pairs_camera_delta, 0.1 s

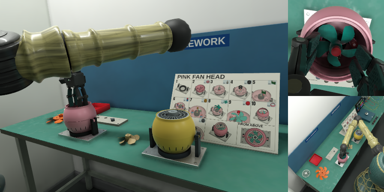R -318 36 905, 6 97 22, -78 -9 62, 66. Base. Camera 366, -7 -97 -21

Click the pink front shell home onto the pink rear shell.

position x=-1 y=-10 z=-2 grip=+34 | base forward=+0 left=+0 turn_left=+0.0
